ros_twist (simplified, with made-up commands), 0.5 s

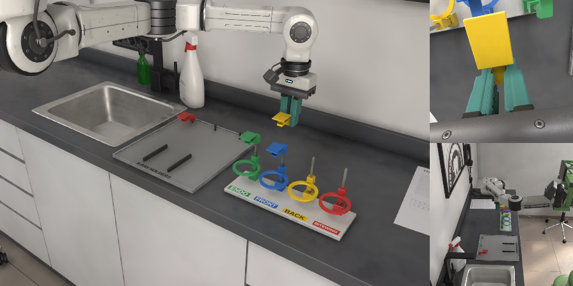R 854 -231 187, 0 0 -100, -7 100 0, 13. Base. Camera 26 -685 647, 67 56 -50, 65 -76 1

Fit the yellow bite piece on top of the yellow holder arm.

twist: {linear: {x: -0.076, y: -0.171, z: -0.052}, angular: {x: 0.00, y: 0.00, z: 0.00}}
gripper: {position: 0.000}
cmd_vel: {linear: {x: 0.000, y: 0.000}, angular: {z: 0.000}}
